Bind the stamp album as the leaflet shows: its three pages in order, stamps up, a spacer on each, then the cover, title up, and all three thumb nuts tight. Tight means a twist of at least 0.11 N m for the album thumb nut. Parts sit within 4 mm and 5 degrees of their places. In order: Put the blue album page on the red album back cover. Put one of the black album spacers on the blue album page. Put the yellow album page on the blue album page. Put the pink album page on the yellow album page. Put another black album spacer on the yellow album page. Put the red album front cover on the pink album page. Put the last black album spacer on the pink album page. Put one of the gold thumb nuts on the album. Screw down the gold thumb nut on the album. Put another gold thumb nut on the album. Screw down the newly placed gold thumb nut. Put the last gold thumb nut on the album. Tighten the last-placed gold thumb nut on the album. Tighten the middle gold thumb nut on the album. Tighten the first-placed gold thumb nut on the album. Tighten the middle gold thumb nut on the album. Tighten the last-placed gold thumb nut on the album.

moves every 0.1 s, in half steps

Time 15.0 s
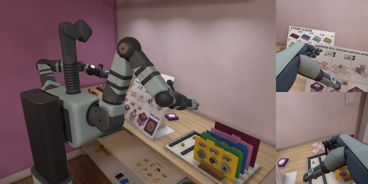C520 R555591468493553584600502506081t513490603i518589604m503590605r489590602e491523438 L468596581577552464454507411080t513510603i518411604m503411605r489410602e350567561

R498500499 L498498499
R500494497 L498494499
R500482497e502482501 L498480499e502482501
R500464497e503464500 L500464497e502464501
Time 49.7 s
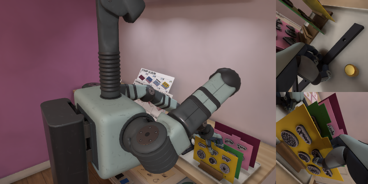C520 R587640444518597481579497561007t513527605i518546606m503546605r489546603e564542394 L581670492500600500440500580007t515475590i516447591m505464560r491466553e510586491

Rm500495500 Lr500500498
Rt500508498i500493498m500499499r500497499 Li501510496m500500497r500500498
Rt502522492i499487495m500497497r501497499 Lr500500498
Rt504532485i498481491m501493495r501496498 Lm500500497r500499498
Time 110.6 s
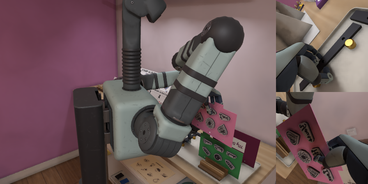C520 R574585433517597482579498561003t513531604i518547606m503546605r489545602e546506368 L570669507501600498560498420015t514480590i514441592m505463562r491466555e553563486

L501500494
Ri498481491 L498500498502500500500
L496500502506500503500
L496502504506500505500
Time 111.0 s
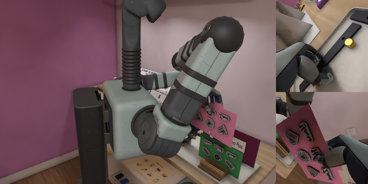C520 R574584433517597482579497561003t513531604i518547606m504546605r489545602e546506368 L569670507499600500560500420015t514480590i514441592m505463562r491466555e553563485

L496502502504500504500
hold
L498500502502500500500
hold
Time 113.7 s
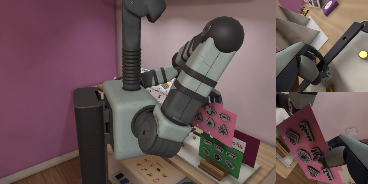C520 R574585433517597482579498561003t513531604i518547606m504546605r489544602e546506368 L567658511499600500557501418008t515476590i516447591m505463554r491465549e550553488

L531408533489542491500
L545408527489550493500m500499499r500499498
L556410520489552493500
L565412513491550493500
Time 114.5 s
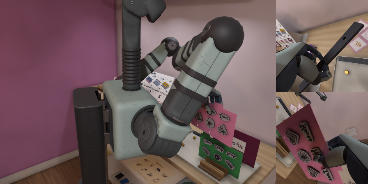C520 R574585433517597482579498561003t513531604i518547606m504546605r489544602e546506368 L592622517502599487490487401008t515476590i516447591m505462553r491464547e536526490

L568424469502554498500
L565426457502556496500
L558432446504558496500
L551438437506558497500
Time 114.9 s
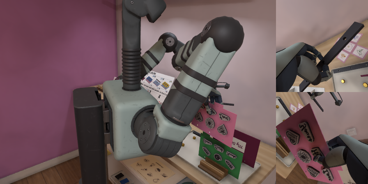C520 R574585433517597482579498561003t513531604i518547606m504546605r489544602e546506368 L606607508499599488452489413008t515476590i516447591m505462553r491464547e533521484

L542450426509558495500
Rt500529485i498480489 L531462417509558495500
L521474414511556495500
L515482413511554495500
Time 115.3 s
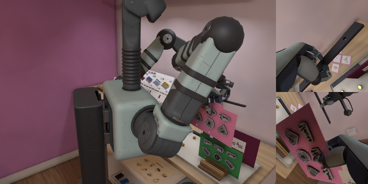C520 R574585433517597482579498561003t513531604i519547605m504546605r489545602e546506368 L614599492499600496420496440008t515476590i516447591m505462553r491464547e530517478

Ri497483492r501494497 L508490424509544495500
L504494442507532495500
L502498464504520496500
hold
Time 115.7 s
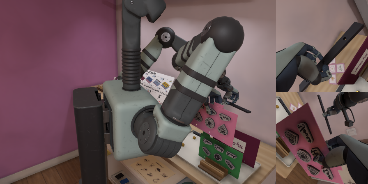C520 R574584433517597482579497561003t513531604i520547605m504546605r489545602e546506368 L615597480501600501407502462008t515476590i516447591m505462553r491464547e528515475

L498500498498502500500
hold
hold
L496498500 B499502500
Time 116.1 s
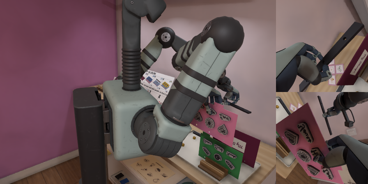C520 R574585433517597482579498561003t513531604i520547605m504546605r489545602e546506368 L616598480501600500407502463008t515476590i516447591m505462553r491464547e528515475

B498508501
B495517503
L493498505500500500500 B492527506
B489535507
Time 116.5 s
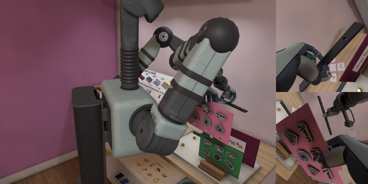C520 R571585438517597483579497562003t513531604i520547605m504546605r489545602e543506374 L612598485501600501407501462008t515476590i516447591m505462553r491464547e524515481

B487543509
L496498503 B485550510
B483556511
B481560511
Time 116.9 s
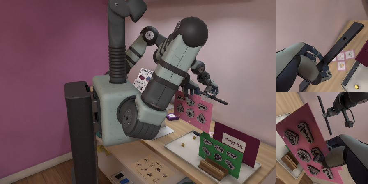C520 R557584459518597483577497564003t513531604i520547605m504546605r489545602e532506393 L597598507501600501409501460008t515476590i516447591m505462553r491464547e510515500

B480564512
B480566513
B480567514
B480567513
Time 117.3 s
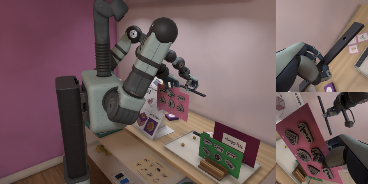C520 R541584482518597483575497566003t513531604i520547605m504546605r489545602e516506418 L580597531501600501410501457008t515476590i516447591m505462553r491464547e490515524

B480565513
B481562512
B482557511
B484552510
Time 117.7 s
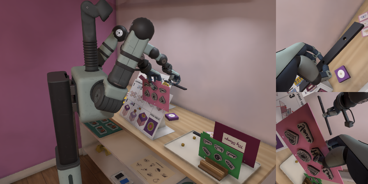C520 R520584511519597484572498569003t513531604i520547605m504546605r489545602e500506442 L557598561501600501412501453008t515476590i516447591m505462553r491464547e471515547

B486546509
B488538508
B491530506
B494521504
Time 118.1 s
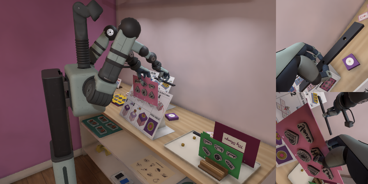C520 R508584526519597484570498571003t513531604i520547605m504546605r489545602e490506457 L543598578501600500413501451008t515476590i516447591m505462553r491464547e458515561

B497512502
B498505501
B499507501
Rt501530485i496482491r502493497 B498514503
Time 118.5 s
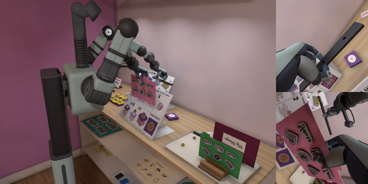C520 R506585529519597485570498571003t513531604i520547605m504546605r489545602e487506460 L541598580501600501413501451008t515476590i516447591m505462553r491464547e455515564

B497524505
B495533506
B494541507
B493548509
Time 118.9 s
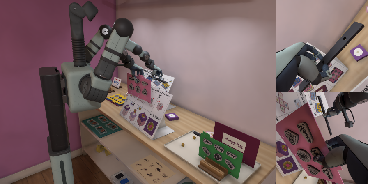C520 R498585541520597485569497573003t514530605i520546605m504546605r490545602e480506473 L532598593501600501414501449008t515476590i516447591m505462553r491464547e446515576

B492554510
B491558511
B490562512
B490565513
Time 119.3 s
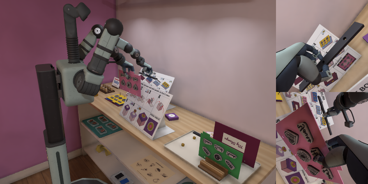C520 R483585564520597486566497575003t514530605i520546605m504546605r490544602e468506495 L515598617501600501416501446008t515476590i516447591m505462553r491464547e430515597

B490567513
B490567513
B490566512
B490564512
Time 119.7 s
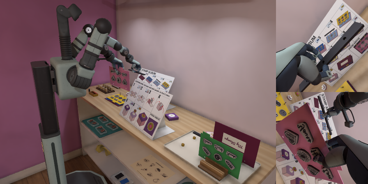C520 R464585590521597486563498577003t514530605i520546605m504546605r490544602e452506520 L494598645501600501418501443008t515476590i516447591m505462553r491464547e410515621

B491561511
B492557511
B492552510
B493545509
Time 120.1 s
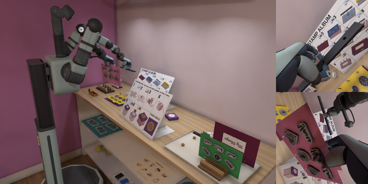C520 R447584612521597487561498579003t514530605i520546605m504546605r490544602e437506542 L476598668501600501419501441008t515476590i516447591m505462553r491464547e392515641

B494538507
B496530506
B497522504
B498513502
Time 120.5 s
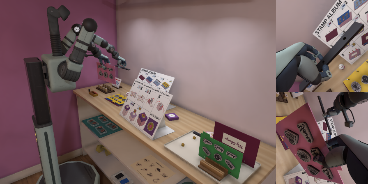C520 R437584624522597487560498580003t514530605i520546605m504546605r490544602e429506553 L465598680501600501421501439008t515476590i516447591m505462553r491464547e383515651

hold
Rt502530485r500494497
hold
Lt502490497i501510495
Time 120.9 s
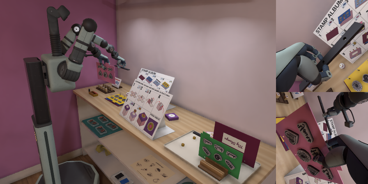C520 R437585624521597487560498580003t514530605i520546605m504546605r490544602e428506554 L464598680501600501421501439008t515476590i516447591m505462553r491464547e382515652

hold
hold
hold
hold
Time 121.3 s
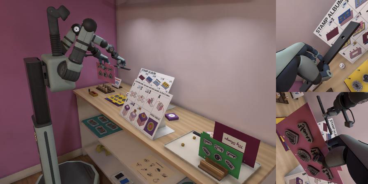C520 R436584625521597487559498580003t514530605i520546605m504546605r490544602e428506554 L464598681501600501421501439008t516476591i515447591m505462553r491464547e381515652

hold
L497520503499502497500
L496544509497504497500
L497574514497506497500
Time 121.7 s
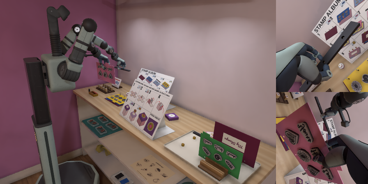C520 R437584624521597487560497580003t514530605i520546605m504546605r490544602e428506554 L464602681502600500420502440008t516476591i515447591m505462553r491464547e382517655

L501590513497506497500
L507604509496506499500t500490495
L512608503497504501500
L514608497500504504500
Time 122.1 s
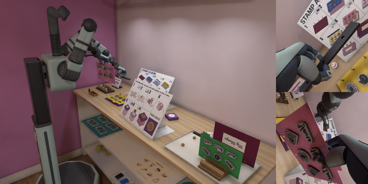C520 R437585625521597487560498580003t514530605i520546605m504546605r490544602e428506554 L466623683502600497418501443008t516476591i515447591m505462553r491464547e391528661

L513608494500504504500
L511606494500504504500
L509600495500502506500
L504582495
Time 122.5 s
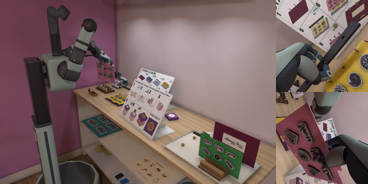C520 R437584625521597487560497580003t514530605i520546605m504546605r490544602e428506554 L468646682498600497416497446008t516476591i515447591m505462553r491464547e401544662

L501566496
L498546499
Rt501530484i496481490r501493496 L498530499
L498514499
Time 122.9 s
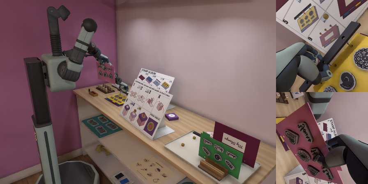C520 R437584625521597487560497580003t514530605i520546605m504546605r490544602e428506554 L469657682497600498416496445008t516476591i515447591m505462553r491464547e404553663

hold
Rm500494497r501495498
hold
hold
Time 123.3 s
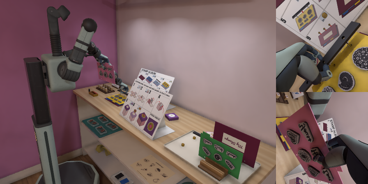C520 R437584625521597487560497580003t514531604i518547605m504545605r490543601e428506554 L469658682497600498416497445008t516476591i515447591m505462553r491464547e404554663

hold
L498496499
hold
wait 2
L496504500
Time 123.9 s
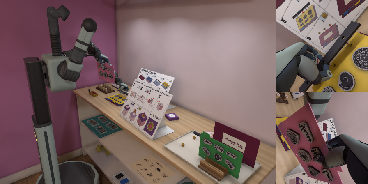C520 R437585625521597487560498580003t514531604i518547605m504545605r490543601e428506554 L469657682497600498416496445008t516476591i515447591m505462553r491464547e404553663

L496510500503498499500
L496512500
L496512499503498499500
L496510499t499490495
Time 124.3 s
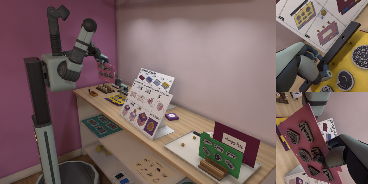C520 R437585625521597487560498580003t514531604i518547605m504545605r490543601e428506554 L468660682498600499417498444008t516476591i515447591m505462553r491464547e405555663

Rt500530485i498480490 L499510497
L498510499
L498510499
hold
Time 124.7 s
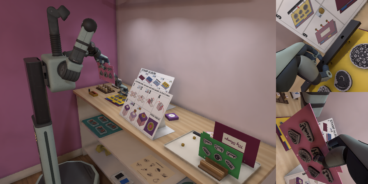C520 R436584624521597487560497580003t514531604i517547605m504545605r490543601e428506554 L468662682498600499417498444008t514475590i515448591m505462553r491464547e405557662

Ri499479489r500496498 L498506499
hold
hold
L498496499505496493500i502511495
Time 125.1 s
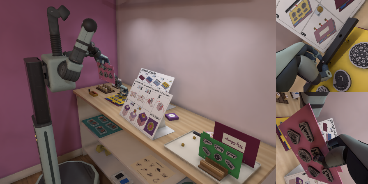C520 R437585625521597487560498580003t514531605i518547605m504545605r490543601e428506554 L468663682498600499417498444007t514475590i515448591m505462553r491464547e405558662

L498494499508492490500
L498494499507494492500
L499496497506498496500
L499500497508500501500
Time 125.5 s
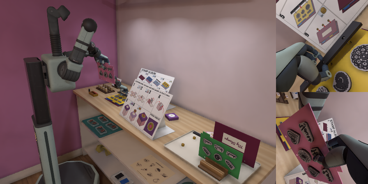C520 R437584625521597487560497580003t514531605i518547605m504545605r490543601e428506554 L468662683503600504419505441007t514475590i515448592m505462553r491464547e406558661

L499500497509500504500
Rt499530484r501495498 L498500499510500506500
L498500499508500507500e504512495
L499502497508500507500
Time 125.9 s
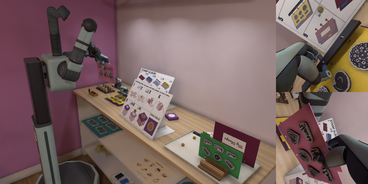C520 R437585625521597487560498580003t514531604i518547605m504545605r490543602e428506554 L469663682499599511419506442007t514475590i515448592m505462553r491464547e407559658

L496502499507500505500e502512501
Le502512505
hold
hold
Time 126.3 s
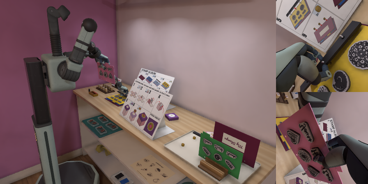C520 R437584625521597487560497580003t514531604i518547605m504545605r490543602e428506554 L468663683497599514419505442007t514475590i515448592m505462553r491464547e407560658

L498498499500500500500
hold
L498500499498500495500
L498500499496498490500
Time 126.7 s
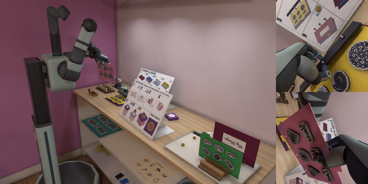C520 R437585625521597487560497580003t514531604i518547605m504545605r490543602e428506554 L468663682499599513419507442007t514475590i515448592m505462553r491464547e407560659

L496502499494498487500
L496504499496498488500
L498512499497500490500
L498516499
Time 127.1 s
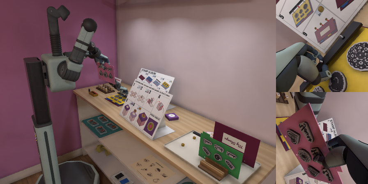C520 R436584625521597487560497580003t514531604i518547605m504545605r490543602e428506554 L468665682506599510420511441007t514475590i515448592m505462553r491464547e406561661

L497512501
hold
hold
Lt500495499i501506497
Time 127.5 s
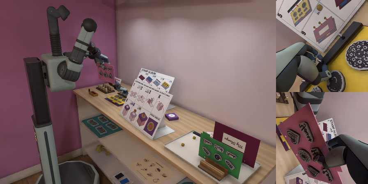C520 R436584624521597487560497580003t514531604i518547605m504545605r490543602e428506554 L469666682507599510420511441007t514475590i515448592m505462553r491464547e406563661

Lt500501500i500501500
Li500499500
hold
Lt500501500i500499499
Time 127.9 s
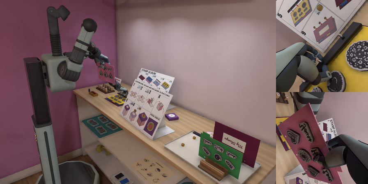C520 R437585625521597487560498580003t514531604i518547605m504545605r490543602e428506554 L469666683506599510420511441009t514476590i515446592m505462553r491464547e406563661

Lt500502500
Lt499506501i499496499
hold
Lt499506500
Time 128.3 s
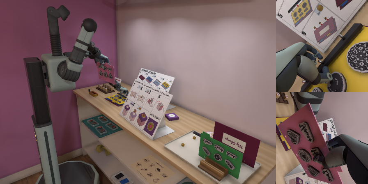C520 R437585625521597487560497580003t514531604i518547605m504545605r490543602e428506554 L469666683507599510420511441014t513479590i514442591m505462553r491464547e406562661

Lt500505500
Li500500501
hold
Lt500502501i500501500
hold
L497492497
L496470494
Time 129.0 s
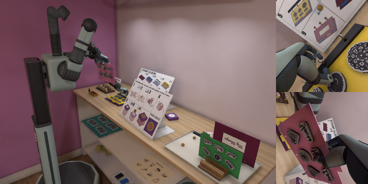C520 R437585625521597487560497580003t514531604i518547605m504545605r490543602e428506554 L469666682506599510420511441017t513482589i514442592m505462553r491464547e406562661

Rt498530485i498480490m500495498 L496442499501504498500t501500501i500499500m500500501r500500501
L492422503503510499500t501498501m500501504r500501504
L483420515506524500500t501497500m500500505r500501504
L471430529509544504500m500500505r500501504
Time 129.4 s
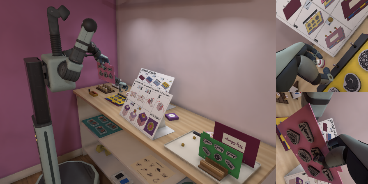C520 R437584624521597487560497580003t513530605i518547605m503546605r490543602e428506554 L467652683508599511415512448016t514481590i514441592m505463556r491465550e402549663

R499502504501502503500 L465444540511556504500m500500505r500501504
R504506510506506507500 L463454543511560504500m500501504r500501504
R511512520512512513500 L462464545512560503500m500501503r500501503
R516516524517516517500 L463474543512560503500
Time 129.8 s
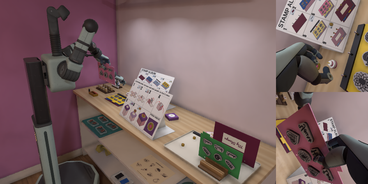C520 R438586627516598491563497577003t513530605i518547605m503546605r490543602e431508555 L460642693511598516402513488015t514480590i514441592m505463561r491466554e393539671

R519522527520518521500 L461484543511560504500r500500501
R520522530521520523500 L462490541511560504500
R520524530523520524500 L462494541512560503500
R519524527523522524500 L461496543512560503500
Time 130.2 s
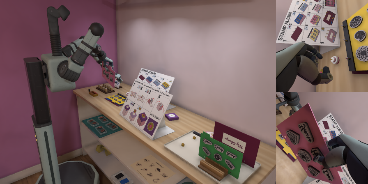C520 R442591634499600504574498567003t513530605i518547605m503546605r490543602e439513556 L453639702516597519406509531014t514480590i514441592m505464562r491466555e386540681

R517526526523522524500 L463496543512560503500
R517526526523520524500 L464496542512560503500
R516526524523520524500 L465496540512558503500
R517528522523522522500 L465496538511554504500
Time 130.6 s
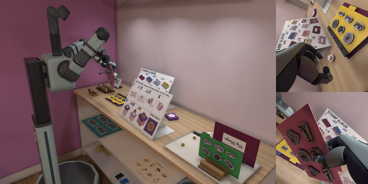C520 R445597640483596521583503555003t513530605i518547605m503546605r490543602e447519557 L446639711522596519428503569014t514480590i514441592m505464562r491466555e382547689

R515528521523522522500 L470496531509546504500
R513528520523522522500 L476496523507534503500
R512530518523522522500e539548500 L484498513504520501500
R513530516523522522500
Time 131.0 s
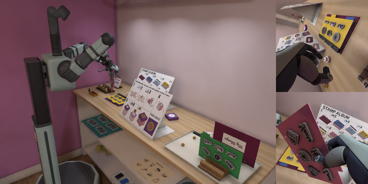C520 R448603646473587540591509542003t513530605i518546605m503546605r490543602e454528557 L441638717525595518448498586014t514480590i514441592m505464562r491466555e380554693

R513530516523522522500 L499498497500502500500
R511530515523522522500
R509530516522522522500
R507528516522522522500
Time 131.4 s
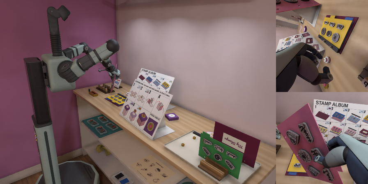C520 R450609651468574559594519529003t513530605i518547605m503546605r490543602e460537558 L441638717525595517449498586014t514480590i514441592m505464562r491466555e379554693

R504522510517518517500
R501510503510510508500
R498500499504502501500
R497498497
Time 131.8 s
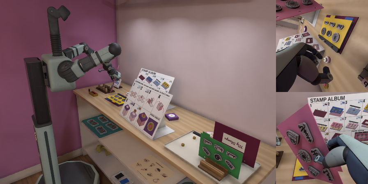C520 R451611653467567567594524522003t513530605i518547605m503546605r490543602e462541558 L441638717525595517449498586014t514480590i514441592m505464562r491466555e379554693

hold
hold
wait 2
L500498496
hold
